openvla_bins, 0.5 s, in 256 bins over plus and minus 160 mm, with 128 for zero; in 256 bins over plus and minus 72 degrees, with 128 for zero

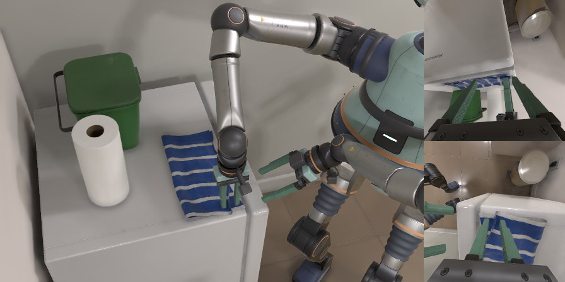R 47 157 1324, 0 68 74, -96 20 -19, 24. L 140 113 1337, -79 42 45, 2 74 -67, 80. Camera 1113, 1 -67 -74

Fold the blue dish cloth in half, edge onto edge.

128 132 132 128 128 128 44 128 128 128 128 128 128 255
